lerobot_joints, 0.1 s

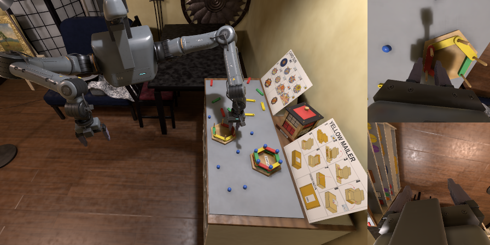R joints 132 38 -122 110 -75 29 156, 463 -223 278, 0 0 -100, 0 -100 0, 94. L joints -50 125 10 94 -44 19 -76, 443 522 66, 1 -1 -100, -29 -96 0, 32. Torso joints 524. Base. Camera 1121 44 1011, -65 16 -75, 28 96 -4
{"right_j1.pos": 132.1, "right_j2.pos": 37.8, "right_j3.pos": -122.4, "right_j4.pos": 109.8, "right_j5.pos": -75.0, "right_j6.pos": 28.7, "right_j7.pos": 156.5, "right_grip.pos": 100, "left_j1.pos": -49.7, "left_j2.pos": 124.7, "left_j3.pos": 10.3, "left_j4.pos": 93.9, "left_j5.pos": -43.8, "left_j6.pos": 18.9, "left_j7.pos": -76.1, "left_grip.pos": 34, "t1.pos": 523.8, "forward.pos": 0.0, "left.pos": 0.0, "turn_left.pos": 0.0}

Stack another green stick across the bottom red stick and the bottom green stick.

{"right_j1.pos": 132.1, "right_j2.pos": 37.9, "right_j3.pos": -122.4, "right_j4.pos": 110.0, "right_j5.pos": -75.0, "right_j6.pos": 28.7, "right_j7.pos": 156.5, "right_grip.pos": 100, "left_j1.pos": -39.6, "left_j2.pos": 122.6, "left_j3.pos": 5.6, "left_j4.pos": 97.5, "left_j5.pos": -48.4, "left_j6.pos": 19.8, "left_j7.pos": -78.4, "left_grip.pos": 34, "t1.pos": 523.8, "forward.pos": 0.1, "left.pos": 0.1, "turn_left.pos": 0.0}
